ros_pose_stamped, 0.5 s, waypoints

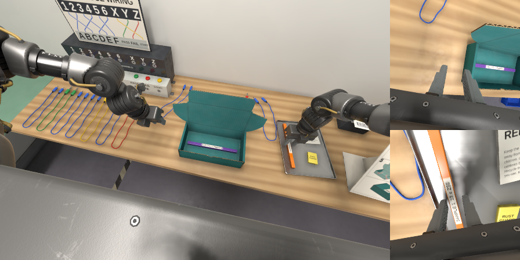R 574 -356 26, -1 0 -100, 9 -100 0, 28. L 473 234 179, 34 -21 -92, -7 -98 20, 30. Base. Camera 118 14 742, 52 10 -85, 20 -98 0
right_pose: {position: {x: 0.5735, y: -0.3564, z: 0.0256}, orientation: {x: 0.999, y: 0.045, z: -0.003, w: 0.001}}
right_gripper: {position: 0.0282}
left_pose: {position: {x: 0.4734, y: 0.2341, z: 0.1791}, orientation: {x: 0.979, y: -0.018, z: 0.173, w: 0.106}}
left_gripper: {position: 0.0298}
base: {forward: 0.0000, left: 0.0000, turn_left: 0.000}

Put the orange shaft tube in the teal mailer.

right_pose: {position: {x: 0.5746, y: -0.3562, z: 0.0184}, orientation: {x: 0.999, y: 0.041, z: -0.001, w: 0.000}}
right_gripper: {position: 0.0002}
left_pose: {position: {x: 0.4735, y: 0.2340, z: 0.1791}, orientation: {x: 0.979, y: -0.018, z: 0.173, w: 0.106}}
